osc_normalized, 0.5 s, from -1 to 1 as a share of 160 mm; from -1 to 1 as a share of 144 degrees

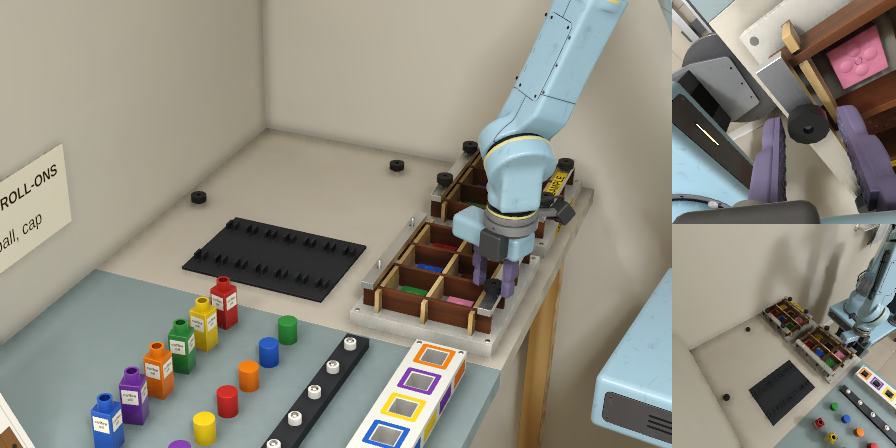R 328 178 79, 0 0 -100, 97 -23 0, 34. Camera -123 1366 855, 45 -75 -48, -86 -52 1

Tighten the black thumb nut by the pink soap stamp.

[0.042, -0.094, 0.003, -0.004, 0.001, 0.439, 0.05]
